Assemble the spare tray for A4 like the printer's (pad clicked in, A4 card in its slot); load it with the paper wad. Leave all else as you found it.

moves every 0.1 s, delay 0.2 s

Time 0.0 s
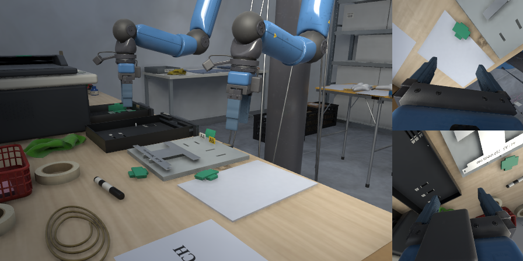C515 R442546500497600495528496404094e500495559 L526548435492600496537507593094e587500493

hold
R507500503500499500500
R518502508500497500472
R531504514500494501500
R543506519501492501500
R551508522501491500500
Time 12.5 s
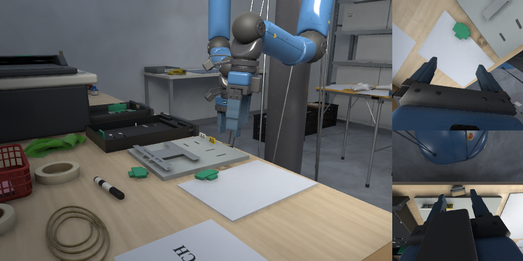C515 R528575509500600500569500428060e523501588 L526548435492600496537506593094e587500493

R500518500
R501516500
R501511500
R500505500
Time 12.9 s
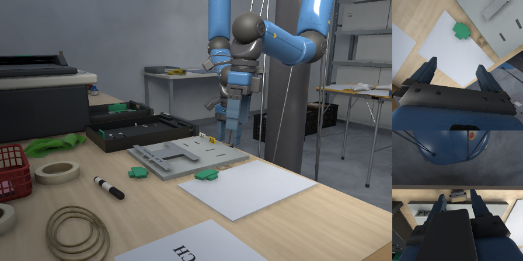C515 R528583510500600500570500428060e524502586 L526548435492600496537506593094e587500493

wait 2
R500500500500500500467
hold
R500501500
hold
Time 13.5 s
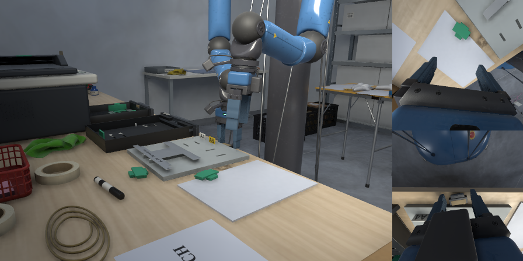C515 R528586509500600500570500428060e524502585 L526548435492600496537506593094e587500493

hold
hold
hold
hold
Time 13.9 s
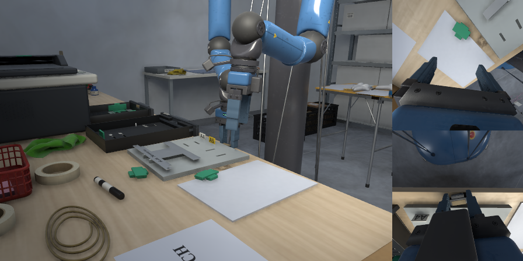C515 R528586509500600500570500428040e524502585 L526548435492600496537506593094e587500493

R499489498500503500500
R497479493500509500500
R493476483500522500500
R488478473500534500500
R485484467500541500500
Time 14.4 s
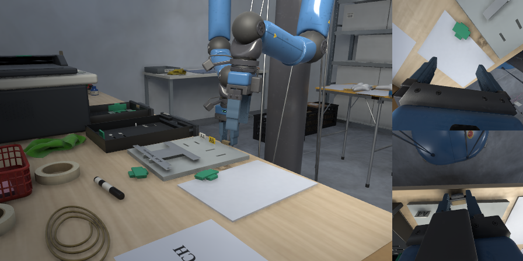C515 R527580507500600500562500421039e524502584 L526548435492600496537506593094e587500493

R485489465500544500500
R484493465500546501500
R484497465500546501500
R485501465500545500500
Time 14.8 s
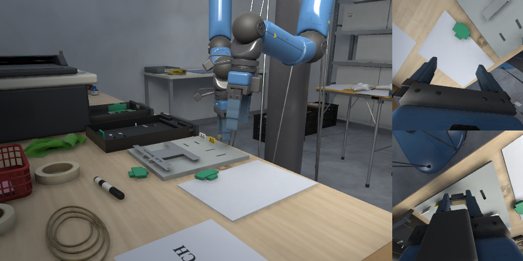C515 R522574495500600500512500401039e524501574 L526548435492600496537506593094e587500493

R485504466500544500500
R487509471500538500500
R490514478499530500500
R494516488499517500500
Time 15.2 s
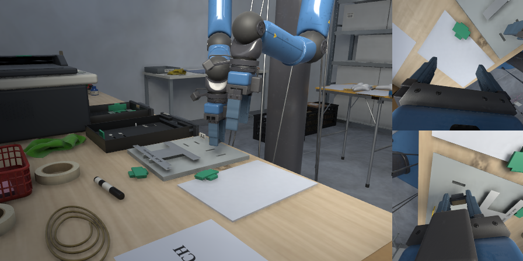C515 R515574479500600500446500416039e522498557 L526548435492600496537507593094e587500493

R498515496
R500509500500501500500
hold
hold
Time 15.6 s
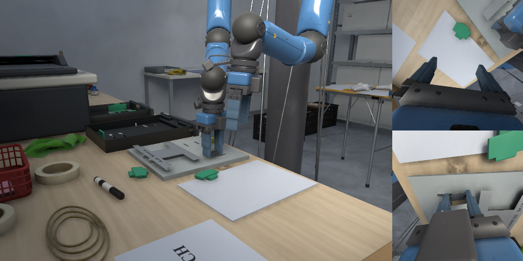C515 R512582473500600500425500434039e520495547 L526548435492600496537506593094e587500493

R501500500500500500510
hold
hold
hold
hold
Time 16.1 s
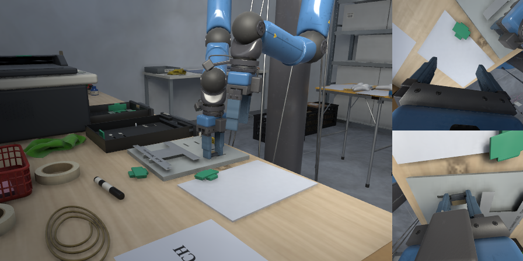C515 R513582473500600500424500435039e520495547 L526548435492600496537506593094e587500493

hold
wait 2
R499488501
R497476504499502500500
R488471514498509501500
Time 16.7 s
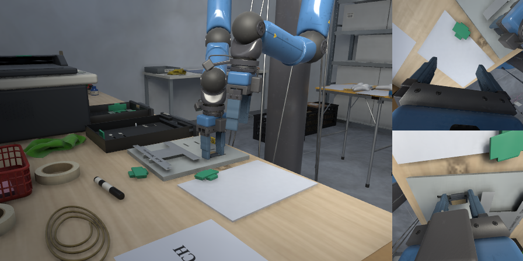C515 R513582473500600500424500435049e520495547 L526548435492600496537506593094e587500493

R478471525496517501539
R468474535494525502500 L500499501
R462479542494530502500 L501498502
R459484545494532502500 L504493506497502502500
